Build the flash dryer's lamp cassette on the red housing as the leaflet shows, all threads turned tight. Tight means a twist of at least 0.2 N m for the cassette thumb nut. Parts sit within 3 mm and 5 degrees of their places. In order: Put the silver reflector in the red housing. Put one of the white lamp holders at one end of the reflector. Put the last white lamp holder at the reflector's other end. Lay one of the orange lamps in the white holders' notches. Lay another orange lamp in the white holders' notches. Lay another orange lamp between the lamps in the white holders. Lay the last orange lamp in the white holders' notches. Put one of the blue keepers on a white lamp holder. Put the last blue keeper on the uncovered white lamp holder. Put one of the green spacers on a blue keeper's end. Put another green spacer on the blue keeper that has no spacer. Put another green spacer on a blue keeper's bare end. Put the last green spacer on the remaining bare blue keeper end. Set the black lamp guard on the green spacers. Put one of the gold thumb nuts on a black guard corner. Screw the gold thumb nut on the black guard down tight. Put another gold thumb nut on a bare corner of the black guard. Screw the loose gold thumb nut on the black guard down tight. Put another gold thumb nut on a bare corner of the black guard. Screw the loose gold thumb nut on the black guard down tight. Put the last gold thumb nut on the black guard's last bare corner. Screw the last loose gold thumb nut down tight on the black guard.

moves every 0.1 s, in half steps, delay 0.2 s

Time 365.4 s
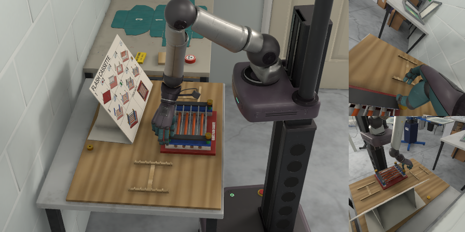C539 R493813592500600501464501407036t523521624i524571625m506572625r490540566l479539560e507680589

R486502531t491499500
R497500534t493495500
R509500533t495492501
R520500526t498489502
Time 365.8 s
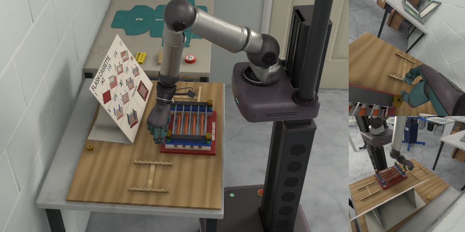C539 R489813595500600500464500407025t514532622i524571625m506572625r490540566l479539560e506680589

R528502517t501488502
R531502506t504488502
R532500495t507490502
R527500484t510495501
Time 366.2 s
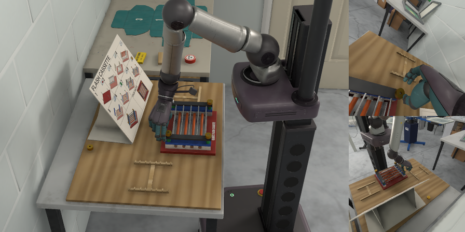C539 R491813598500600501465500407034t506524623i524571625m506572625r490540566l479539560e506681591

R516500477t510501501
R503500472t509505500
R493500473t504507500
R483498478t501509500
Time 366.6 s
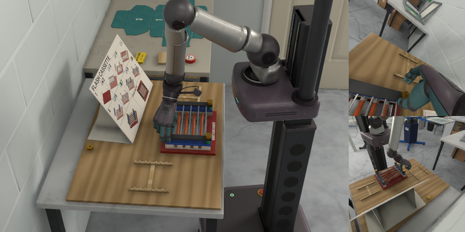C539 R495813596500600501464501407044t516513625i524571625m506572625r490540566l479539560e506680591

R475498486t499511499
R470498498t496511499
R470500510t494509499
R475500523t492505499
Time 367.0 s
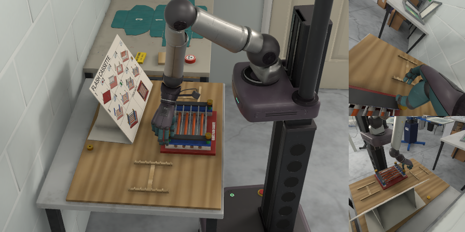C539 R493813592500600501464501407038t524520625i524571625m506572625r490540566l479539560e507680589

R486500531t490500500
R497500534t490495500
R509500533t491491501
R520502528t494488502
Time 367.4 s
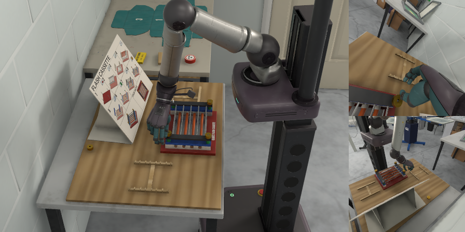C539 R489813594500600500464500407025t517533622i524571625m506572625r490540566l479539560e506680590

R528502519t498486502
R531502508t502486502
R530500496t506490502
R525500485t509495502
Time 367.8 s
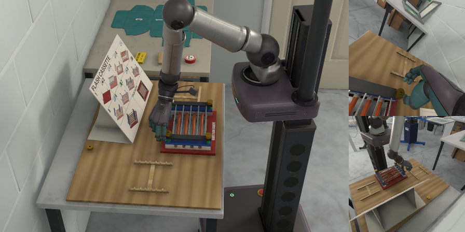C539 R492813598500600501464501407034t506523623i524571625m506572625r490540566l479539560e506681592

R516500477t510500501
R505500474t509504500
R493498473t506508500
R484498480t502510499
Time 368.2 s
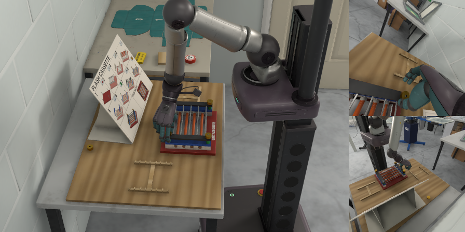C539 R495813596500600501464501407046t515512625i524571625m506572625r490540566l479539560e506680592

R475498486t500513499
R472500497t496513499
R469500509t494511499
R475500522t492507499e493510504
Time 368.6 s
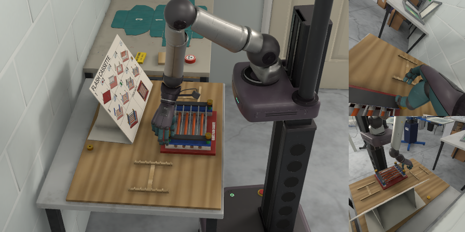C539 R493813592500600501464501407039t525518625i524571625m506572625r490540566l479539560e507680590

R483500530t490501500
R497500534t489496500
R509500533t490492501
R520500528t493488502
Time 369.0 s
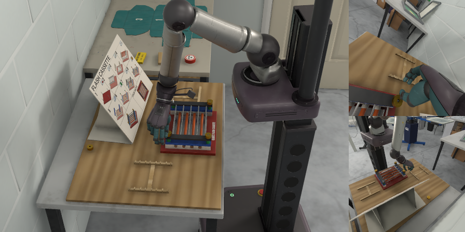C539 R489813594500600500464500407024t518533622i524571625m506572625r490540566l479539560e506681590

R528502519t497486502
R531502508t501485502
R532502497t505488502
R527500484t509493502
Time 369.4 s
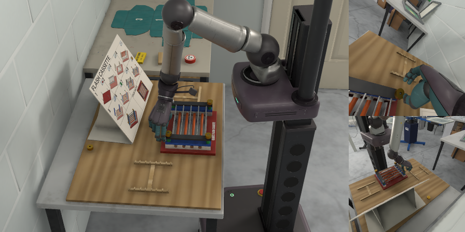C539 R491813598500600501464500407032t505525623i524571625m506572625r490540566l479539560e505681592

R516500477t510499501
R505500472t510504501
R494500472t508508500
R490498478t505511499
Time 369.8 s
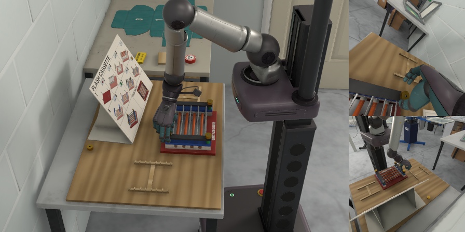C539 R495814596500600501464501407047t512510625i524571625m506572625r490540566l479539560e506681591

R490498486t501513499
Rt497513499
Rt495511499
Rt494508499
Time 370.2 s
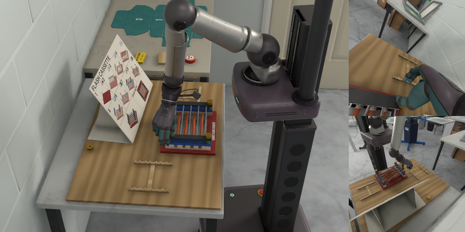C539 R494814592500600501464501407039t522518625i524571625m506572625r490540566l479539560e507680589

Rt493504499
Rt495500500
Rt495497500
R495500504t495496500
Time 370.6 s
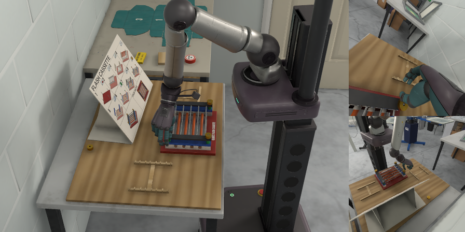C539 R494814592500600501464501407029t517529623i524571625m506572625r490540566l479539560e507680589

R487500504t495494501
R477500508t495493501
R475500515t495492501
R480500518t495491501
Rt495489501
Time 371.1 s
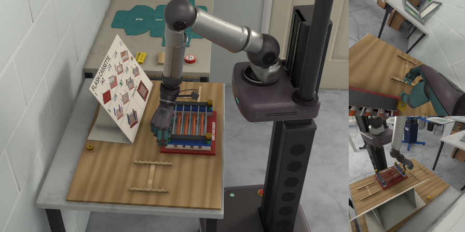C539 R492813592500600500464500407029t516528624i524571625m506572625r490540566l479539560e507680589

R497500511t496488501
Rt498488501
Rt500489501
Rt502490501
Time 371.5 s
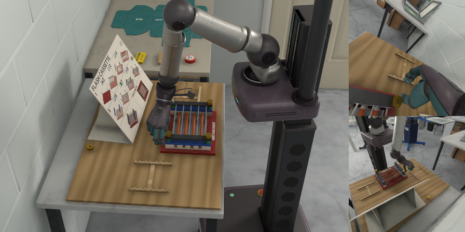C539 R489813593500600500464500407032t511525624i524571625m506572625r490540566l479539560e506680590

Rt504491501
R505502509t505492501
R504502513t506493501
R503502518500500500500t507493501
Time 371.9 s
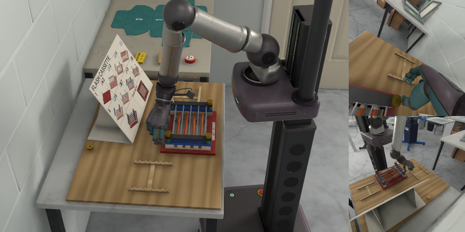C539 R489813594500600500464500407036t510521624i524571625m506572625r490540566l479539560e506680590

R503502520t507493501
R507500519t507494501
R511500518
R514500515t506497501
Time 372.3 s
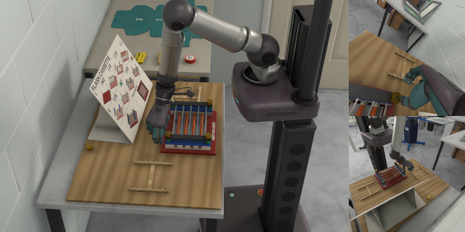C539 R488814596500600501465500406037t513520624i524571625m506572625r490540566l479539560e506681591

R516500512
R517500510t506501500
R516500506t505503500
R518500503t505504499
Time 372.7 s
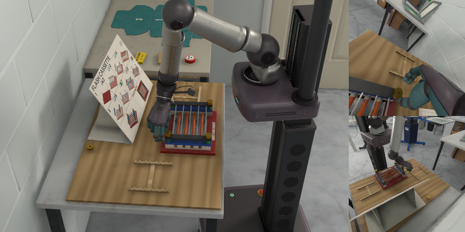C539 R490814598500600501465500406042t515515625i524571625m506572625r490540566l479539560e505681592

R519498501t504505499
R521498500t504505499
R520498497t503506499
R516500491t503507499
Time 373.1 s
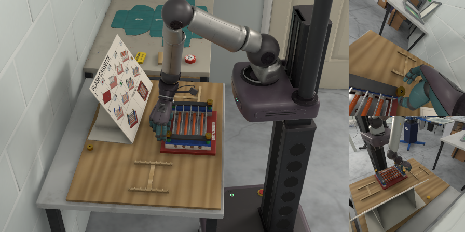C539 R492814599500600501465501406041t516517625i524571625m506572625r490540566l479539560e505681593

R516500489t502507499
R515498487t502508499
R513498486t502509499
R506498484t500509499
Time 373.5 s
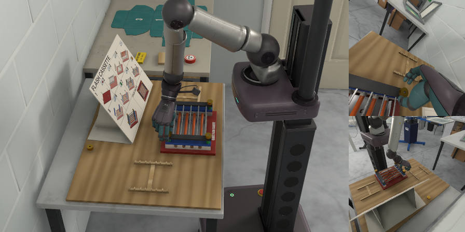C539 R494814599500600501465501406040t517518624i524571625m506572625r490540566l479539560e505681593

R502498485t498507500
R502498483
R499498482t497508499
R495500483t496509499
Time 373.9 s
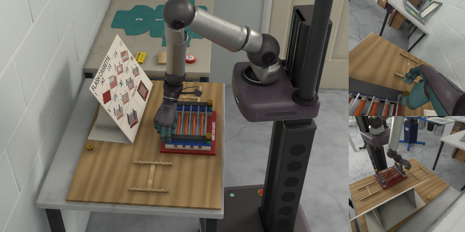C539 R496814596500600501464501407037t519520625i524571625m506572625r490540566l479539560e506680592

R492500486t495507499
R491500490t495503499
R489498491t494501499
R486498494t493500499
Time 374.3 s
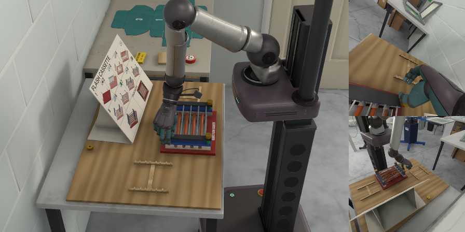C539 R495814594500600501464501407031t519526624i524571625m506572625r490540566l479539560e506680590

R487498497t494497500
R485500500t495495500e500506492
R486500502t495494501
R485500506t495493501
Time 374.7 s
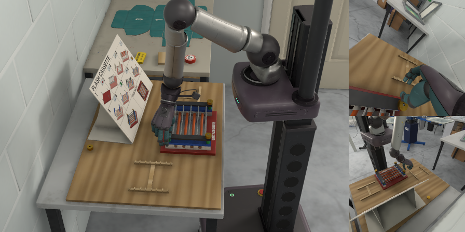C539 R493814592500600501464500407028t515529623i524571625m506572625r490540566l479539560e507680590

R488500510t497492501
R491500513t499492501
R492500515t499491501
R492500517t499490501
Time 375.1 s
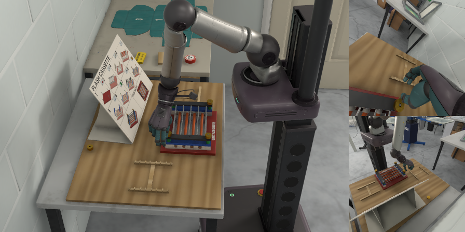C539 R491814592500600501465500407031t513527624i524571625m506572625r490540566l479539560e507680589

R495500518t499489501
R498500521t499488501
R500502523t498487501
R503502524t498486501
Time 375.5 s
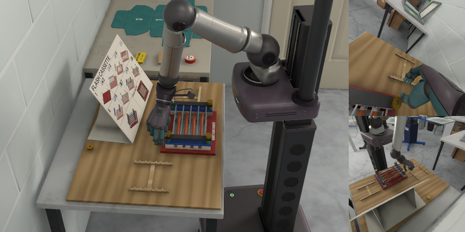C539 R489813593500600500465500406031t514527624i524571625m506572625r490540566l479539560e506681589

R502498501500500500500t498484501
Rt500484502
Rt502490501
Rt504494501
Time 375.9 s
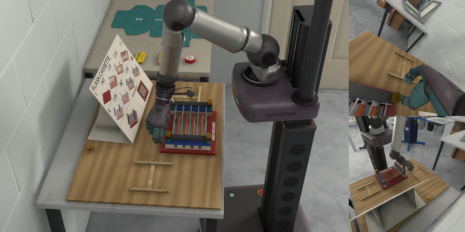C539 R488814595500600500465500406037t512521624i524571625m506572625r490540566l479539560e506681591

Rt505497500
Rt506498500
R505500503t507500500
R500500506t507501500
R496500514499500498500t507502500
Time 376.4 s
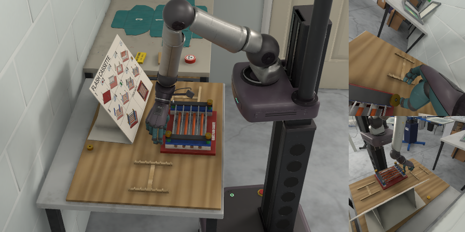C539 R488813594500600500465500406042t511516624i524571625m506572625r490540566l479539560e506681590

R498500523t507502500
R503500534t505502501
R517500539t503501501
R529502538
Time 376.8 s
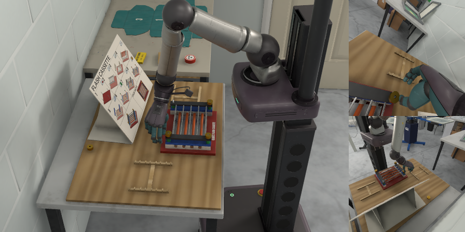C539 R487813596500600500465500406036t517521624i524571625m506572625r490540566l479539560e506681591

R539500527
R544500515t498501499
R537500506t496501499
hold
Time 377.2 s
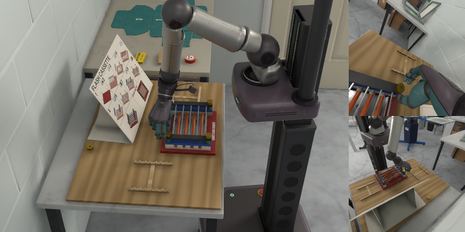C539 R492814602500600500465500406037t519521625i524571625m506572625r490540566l479539560e505682594

hold
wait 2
R500498500t500504500i500496500m500495500
R498498499
Rt500504500i500496500m500495500
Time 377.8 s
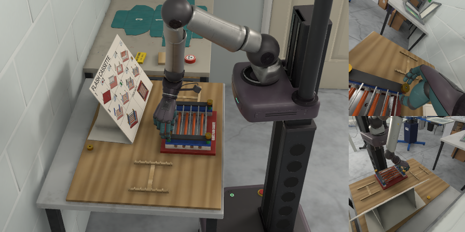C539 R495814602500600500465500406036t515522624i524571625m506572625r490540566l479539560e505682595

Rt500504500i500496500m500495500
Ri500496500m500495500
Rt500504500i500496500m500495500
Rt500504500i500496500m500497500
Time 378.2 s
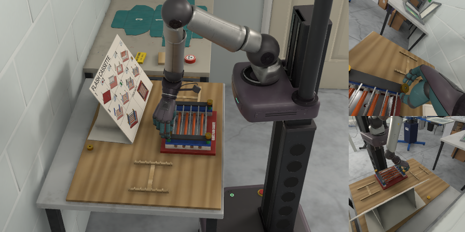C539 R495814602500600500465500406025t515526624i524566625m506566625r490540566l479539560e505681595

Rt499500500i499500500m500499499
Rt501511497i499495498m500494497r500500499l500500499
Rt502523492i498489497m500488495r500500497l500500497
Rt504531487i498485495m499484493l501500497
Rr500500497
Rt504530488i498484494m499484493r500500497l501501498
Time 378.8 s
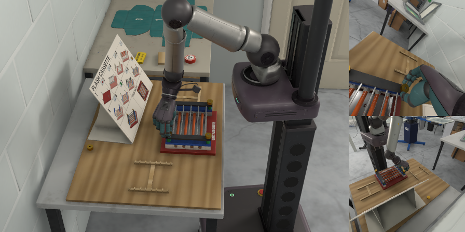C539 R495814602500600500465500406018t515530624i523563625m506562625r490540565l479539558e505681595

Rl500500498
Rr500500497l500500498
Rr500500497l500500498
hold
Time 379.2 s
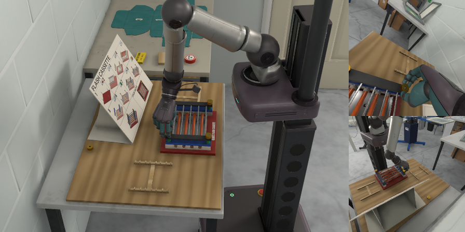C539 R495814602500600500465500406017t514530624i524562625m505561625r490540561l479540555e505682595

R502498501500502500500t505531487m500485493r500501497l500501498
R502498501500514500500
R502498501500528500500
R502498501500538500500r499501499l500501499
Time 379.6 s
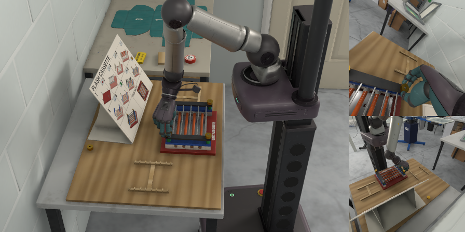C539 R495814602500600500465500406017t514530624i524562625m505561625r491541558l479540553e505681595

R502500501500544500500
R502500501500546500500
R502498501500546500500t507531487r500501499
R502498501500544500500
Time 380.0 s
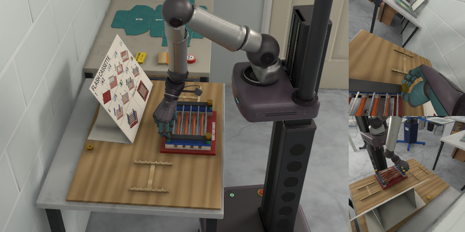C539 R495814602501600500448500414017t513530624i524561625m506562625r490542557l478541551e505680596

R502498501500544500500e504498486
R502498501500544500500
R501500502500546500500
R501498502500546500500t510531487
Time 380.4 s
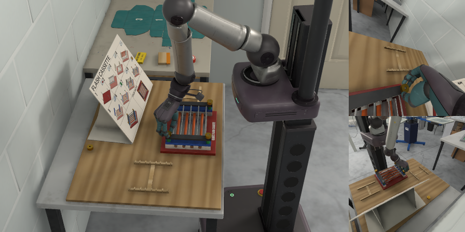C539 R495814602501600499428500431016t512531624i524561625m506562625r490542556l478542551e506679596

R501498502502544499500
R502498501502536501500
R502498501501526502500
R501500504500520500500
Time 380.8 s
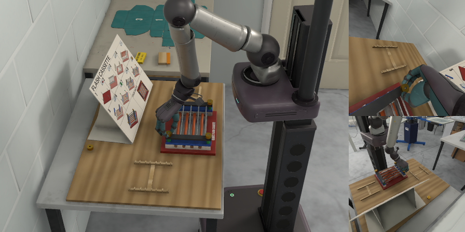C539 R495814602501600499413500451017t512530624i524561625m506562626r490542556l478542551e507679593

R502500506500518500500t506530487i497487495m499482492
R502498506500516500500
R502498506500516500500
R500498506500516500500
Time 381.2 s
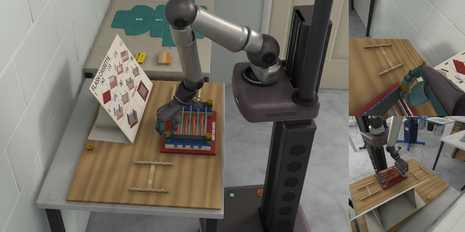C539 R495814601500600500407500463015t517531624i524560625m505563626r490542556l478542551e507679591

R502498506500516500500
R502498506500516500500
R501498504500516500500t504529488
R501498504500516500500
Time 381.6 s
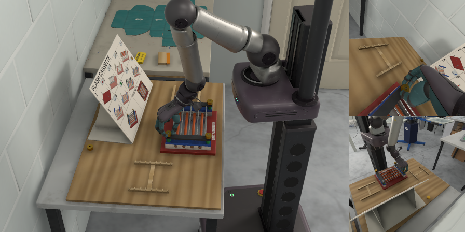C539 R495814601500600499404500472015t517532624i524560625m504562626r490542556l478542551e507679589

R499498504500518500500
R499498504500526500500
R499498504500534500500
R499498504500542500500
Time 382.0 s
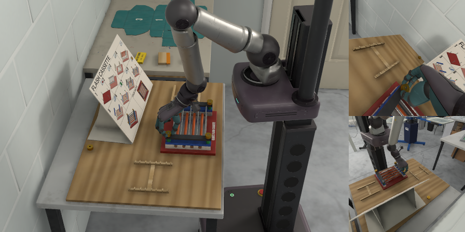C539 R495814601500600499402500481015t516532624i524560625m503562626r490542556l478542551e508679588

R499498504500542500500
R499498504502536499500
R501498504502528499500
R502498506500522500500
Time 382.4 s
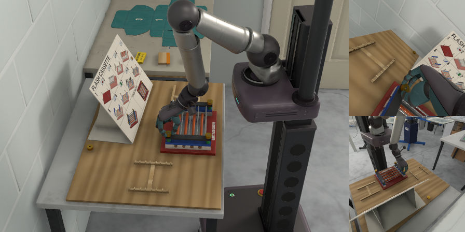C539 R495814601500600499400500501015t514532624i524560625m503562626r490542556l478542551e510678583

R502498506500518500500
R500498506500516500500i496487495m502482491
R502498506500516500500
R502498506500516500500
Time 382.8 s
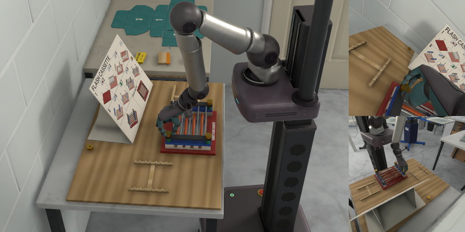C539 R495814601500600499401500514014t512532623i525560625m503562626r490542556l478542551e511678580

R502500506500516500500
R502500506502516499500t510530487i497486494m499482491
R502500506502516499500
R502498506500516500500
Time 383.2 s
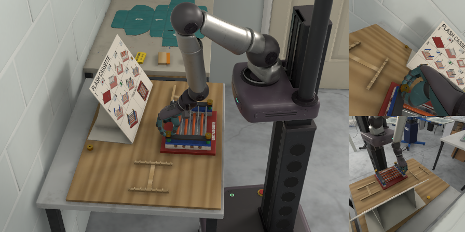C539 R495814601500600499403500523016t512531624i524560625m507563626r490542556l478542551e512678577

R501498502500498500500
hold
R501500502500494500500t512530487
hold
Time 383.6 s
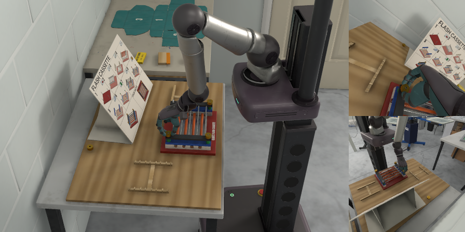C539 R495814601500600500404500529016t512531624i524560625m507563626r490542556l478542551e513678576

hold
R501498502500508500500
R501498502500516500500
R501498502500522500500t512531487
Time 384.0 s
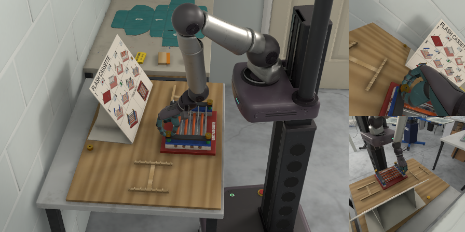C539 R495814601500600500403500526016t513531624i524560625m507562626r490542556l478542551e513678576

R502500501500524500500
R503500503500522500500
R503500503500516500500t514531486i496486494
R503498503500512500500
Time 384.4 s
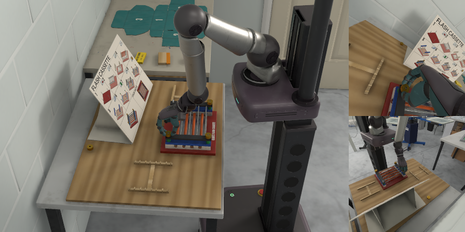C539 R495814601500600500407500536016t512531624i524560625m507563626r490542556l478542551e514677573

R503498503500510500500
R503498503500510500500
R503500503500510500500
R503500503500510500500
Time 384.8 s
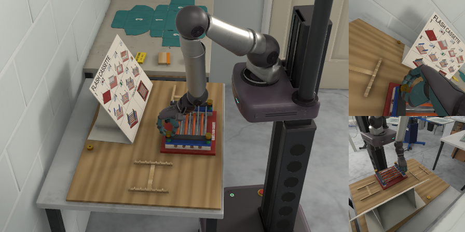C539 R495814601500600500409500542016t513531624i524560625m507563626r490542556l478542551e516677571

R502498501500500500500
hold
Rt514531486m498481490
hold
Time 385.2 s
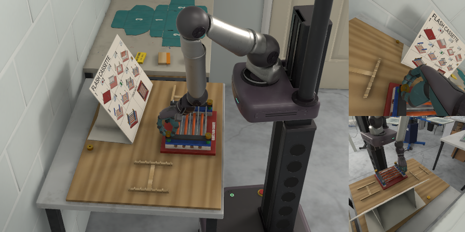C539 R495814601500600500410500544016t514531624i524561625m507563626r490542556l478542551e516677570

hold
Rt511525491i498488496m502485493
Rt505510498i499495499m501494498
Rt500499500i500501500m500501500
